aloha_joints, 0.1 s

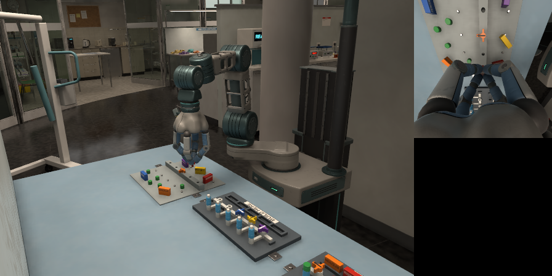R joints 44 -70 1 102 0 76 -111, 477 30 97, 1 0 -100, -73 68 0, 8, tips 0 -14 157, 13 0 156, 0 13 157, -14 0 157. Torso joints 497. Base. Camera 928 916 502, -47 -82 -32, -86 51 -3
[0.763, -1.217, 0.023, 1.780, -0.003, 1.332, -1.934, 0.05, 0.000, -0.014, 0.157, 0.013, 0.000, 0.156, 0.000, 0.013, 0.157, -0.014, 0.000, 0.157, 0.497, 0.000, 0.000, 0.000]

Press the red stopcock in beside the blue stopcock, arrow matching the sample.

[0.643, -1.213, 0.056, 1.697, -0.003, 1.386, -1.819, 0.00, 0.000, -0.002, 0.150, -0.003, 0.000, 0.147, 0.000, -0.004, 0.147, 0.004, 0.000, 0.147, 0.497, 0.000, 0.000, 0.000]
